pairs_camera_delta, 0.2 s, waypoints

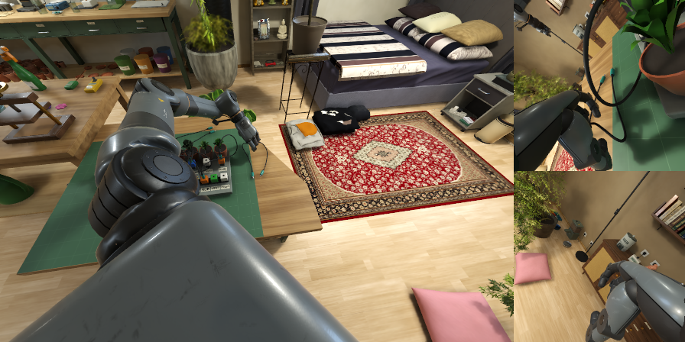R 480 232 231, -1 59 81, 58 66 -48, 28, tips 17 16 108, 27 77 109, 6 44 75, -13 40 67. L -26 -123 820, 24 47 85, -63 -60 50, 23, tips 17 -19 108, 26 -74 109, 6 -43 75, -13 -40 67. Base. Head 43 54. Camera 621, 0 -58 -81

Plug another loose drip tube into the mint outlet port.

R: position x=+0 y=+0 z=+0 grip=+1 thumb thumb_x=+0 thumb_y=+0 thumb_z=+0 index index_x=+0 index_y=+0 index_z=+0 middle middle_x=+0 middle_y=+0 middle_z=+0 ring ring_x=+0 ring_y=+0 ring_z=+0 | L: position x=+1 y=-19 z=-28 rotation rx=+0.0 ry=-0.1 rz=-0.2 grip=+1 thumb thumb_x=+0 thumb_y=+0 thumb_z=+0 index index_x=+0 index_y=+0 index_z=+0 middle middle_x=+0 middle_y=-1 middle_z=+0 ring ring_x=+0 ring_y=+0 ring_z=+0 | base forward=+0 left=+0 turn_left=+0.0
